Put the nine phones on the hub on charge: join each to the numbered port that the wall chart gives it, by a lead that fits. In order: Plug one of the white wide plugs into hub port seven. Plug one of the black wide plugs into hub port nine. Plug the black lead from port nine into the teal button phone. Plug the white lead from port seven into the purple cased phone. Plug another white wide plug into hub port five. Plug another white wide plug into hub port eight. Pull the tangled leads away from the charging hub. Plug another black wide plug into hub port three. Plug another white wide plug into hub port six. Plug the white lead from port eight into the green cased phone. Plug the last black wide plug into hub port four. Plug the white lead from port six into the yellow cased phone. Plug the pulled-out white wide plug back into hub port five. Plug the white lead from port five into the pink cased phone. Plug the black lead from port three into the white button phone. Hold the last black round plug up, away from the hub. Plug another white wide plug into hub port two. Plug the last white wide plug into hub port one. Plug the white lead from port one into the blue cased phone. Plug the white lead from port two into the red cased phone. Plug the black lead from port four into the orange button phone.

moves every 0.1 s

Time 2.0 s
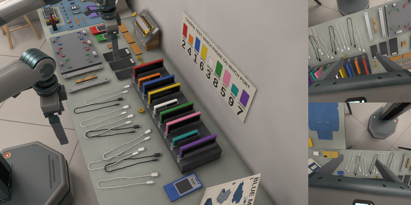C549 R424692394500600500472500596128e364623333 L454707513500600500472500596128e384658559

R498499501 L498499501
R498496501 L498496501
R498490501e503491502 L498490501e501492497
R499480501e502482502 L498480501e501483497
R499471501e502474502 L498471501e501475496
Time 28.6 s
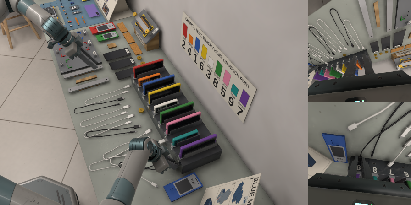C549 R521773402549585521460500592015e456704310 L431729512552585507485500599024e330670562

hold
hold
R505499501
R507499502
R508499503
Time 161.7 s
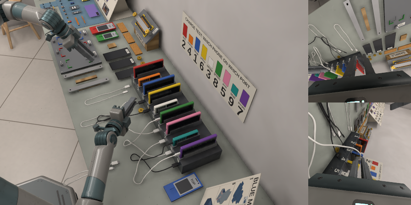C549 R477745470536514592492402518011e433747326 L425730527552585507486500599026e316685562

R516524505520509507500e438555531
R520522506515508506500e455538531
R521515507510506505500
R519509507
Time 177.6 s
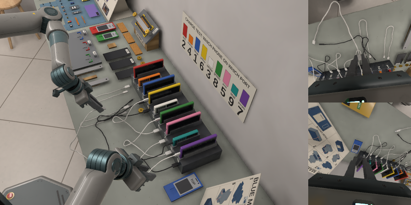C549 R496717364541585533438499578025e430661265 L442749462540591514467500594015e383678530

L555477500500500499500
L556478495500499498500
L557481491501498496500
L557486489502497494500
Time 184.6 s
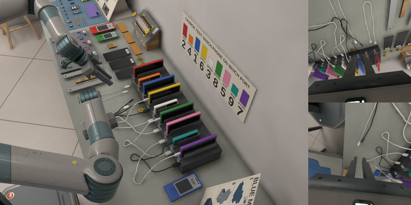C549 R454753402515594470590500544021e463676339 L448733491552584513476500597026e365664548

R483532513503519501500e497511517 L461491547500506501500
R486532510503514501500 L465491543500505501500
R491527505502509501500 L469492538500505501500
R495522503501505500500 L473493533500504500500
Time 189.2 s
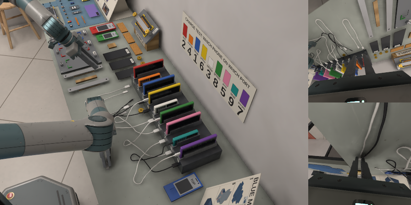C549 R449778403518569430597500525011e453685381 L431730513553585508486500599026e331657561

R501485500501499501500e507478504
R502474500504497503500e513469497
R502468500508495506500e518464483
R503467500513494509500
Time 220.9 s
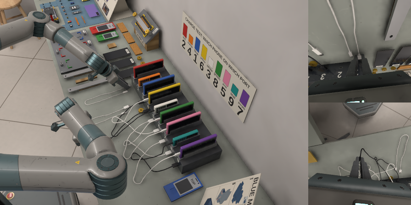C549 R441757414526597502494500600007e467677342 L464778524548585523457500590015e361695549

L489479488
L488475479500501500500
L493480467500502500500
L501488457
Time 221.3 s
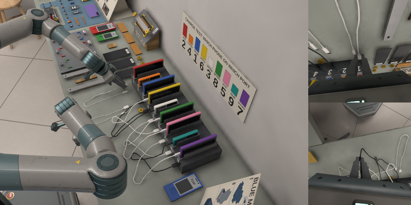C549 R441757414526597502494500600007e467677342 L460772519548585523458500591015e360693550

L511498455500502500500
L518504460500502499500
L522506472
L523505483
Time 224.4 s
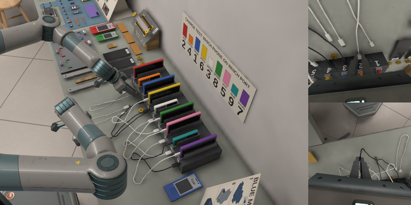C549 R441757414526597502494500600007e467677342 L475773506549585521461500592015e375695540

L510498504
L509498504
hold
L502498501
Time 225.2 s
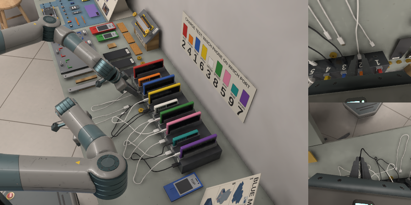C549 R442757414526597502494500600007e467677342 L477773507549584522461500592015e376695539

hold
hold
L498498499
L499498499500500500511
hold
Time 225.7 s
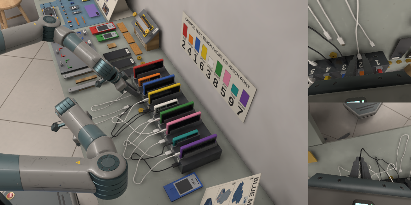C549 R442757414526597502494500600007e467677342 L477773507550584522461500592026e375695540

L498497499
L495492498e501494501
L490484496
L485474493
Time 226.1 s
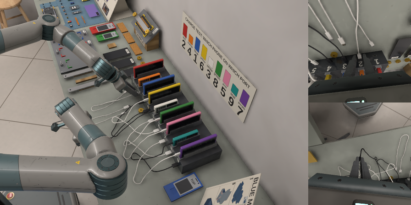C549 R442757414526597502494500600007e467677342 L476771506550584522461500592026e375694540

L480466491
L475458489
L471452488
L467449488500498501500
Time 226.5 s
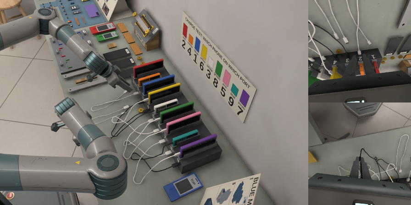C549 R442757414526597502494500600007e467677342 L468758503550584521461500592026e372687544

L466452493500496501500
L470473506500490500500
L476499522500484500500
L484524534500480500500
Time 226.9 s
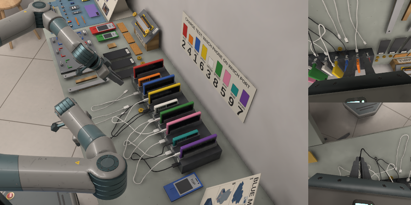C549 R441757414526597502494500600007e467677342 L458748504548584526453500588026e367682547

L491539540500479500500
L495545538500481500500
L497545532501484500500
L498542524501487500500
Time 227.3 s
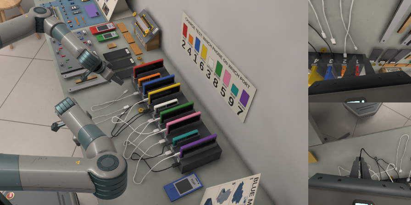C549 R442757414526597502494500600007e467677342 L456762517541584536434500575026e365690547

L498538517501490500500
L499532512
L498528507500496499500
L499521504
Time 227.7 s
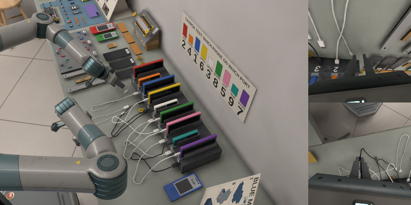C549 R442757414526597502494500600007e467677342 L456773522537584540428499569026e366696546

L499515501
L504508497500504500500
L507504493500509500500
L511500489500512500500
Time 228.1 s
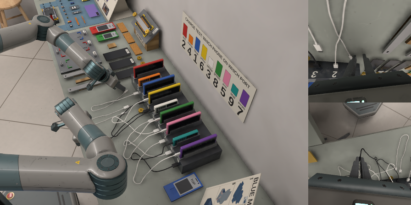C549 R442757414526597502494500600007e467677342 L457778522539584538430500571026e366698545

L512499488500514500500
L511498489500513500500
L509497491500511500500
L504489495500507500500
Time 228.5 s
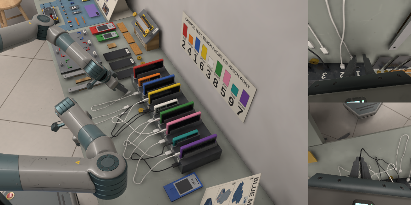C549 R442757414526597502494500600007e467677342 L461778518544584532441500581026e366697545

L500479498
L497467497500502500500
L496459492499502502500
L499460481495503507500
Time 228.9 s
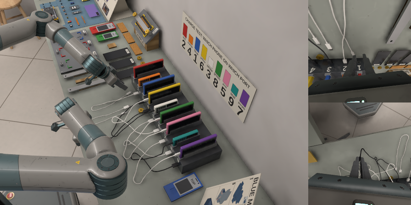C549 R442757414526597502494500600007e467677342 L461769517545584530444500583026e365692547

L504466469492505512500e523472492
L510477460490508517500
L512487456489509519500
L513495455489509520500
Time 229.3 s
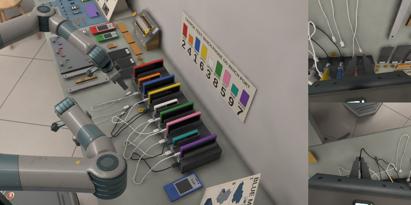C549 R442757414526597502494500600007e467677342 L463761506532593519450499587026e374684543

L513500456489508520500
L512505462490508517500
L509511468492506514500
L505514479495504510500
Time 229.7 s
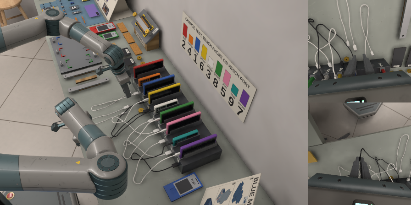C549 R442757414526597502494500600007e467677342 L468762493513599506458500591026e386684533

L502514487
L501510494499501502500
hold
hold
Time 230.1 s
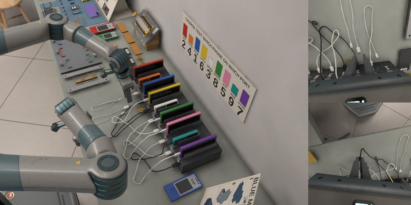C549 R442757414526597502494500600007e467677342 L468766490508600504460500592026e390686529

hold
hold
L497502499503499493496
L495505498506497487500
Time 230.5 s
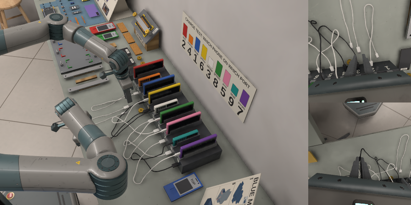C549 R442757414526597502494500600007e467677342 L468767490511599505460500591022e389686530

L493509497509496482500
L493510497510496480500
L493513496510496479500
L493516496510496480500
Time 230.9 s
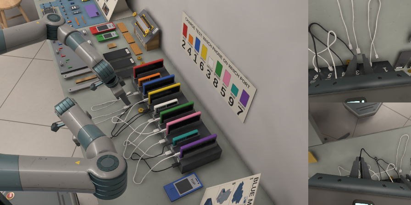C549 R442757414526597502494500600007e467677342 L466771489533593517455499589022e384689534

L494518495508497482500
L496518496506497486500
L497516497504498491500
L498513499
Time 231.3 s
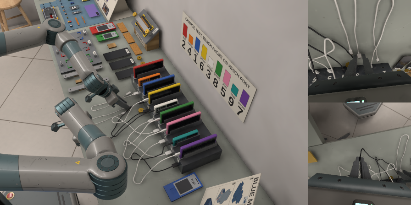C549 R442757414526597502494500600007e467677342 L465777488545586525452500588022e382696534

L498508499
L499503500501500499500
hold
L499501500500500500478
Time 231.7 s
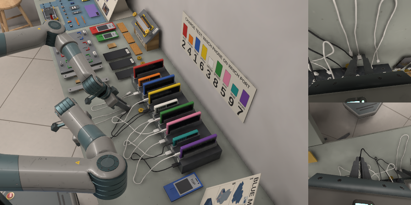C549 R442757414526597502494500600007e467677342 L465778488547585526452500588022e381698534

hold
hold
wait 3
L499493500
L498485501
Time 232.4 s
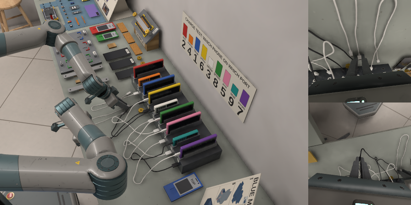C549 R442757414526597502494500600007e467677342 L465778488546585525452500588015e381698534

L498472504500501500500
L496464509
L491461520500503500500
L487463531500504500500
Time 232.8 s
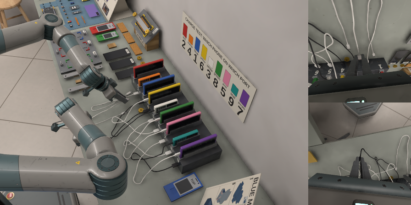C549 R442757414526597502494500600007e467677342 L463767492547585524454500589015e379692538

L482474543500504500500
L481486550500504500500
L482501552500504500500
L486511549500504499500
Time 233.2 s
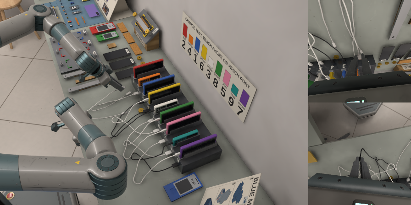C549 R442757414526597502494500600007e467677342 L458763508548585522458500591015e366686548

L496522538501503499500
L506528526
L516525516
L521517511
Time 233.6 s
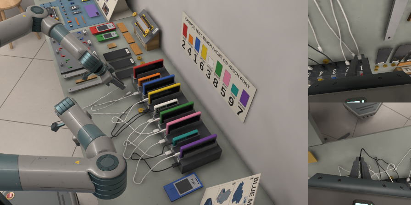C549 R442757414526597502494500600007e467677342 L460771517549585521460500592015e360689550

L520509508500500500500
L515503506
L509500504
hold
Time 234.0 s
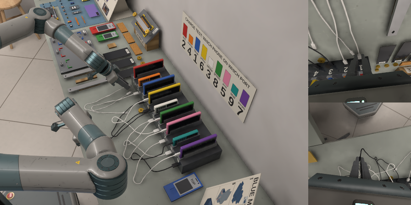C549 R442757414526597502494500600007e467677342 L465773520549585521460500592015e363690548

hold
hold
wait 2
L501498499
L504498500
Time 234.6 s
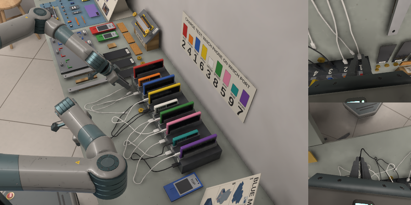C549 R442757414526597502494500600007e467677342 L466773520549585521460500592015e364690548

L505498501
L505498501
L505498501
L504498501
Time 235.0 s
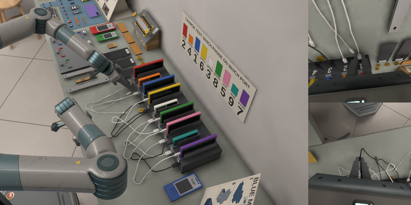C549 R442757414526597502494500600007e467677342 L468773520549585521460500592015e365690548

L504499501
L505499502
L506499502
L508499503
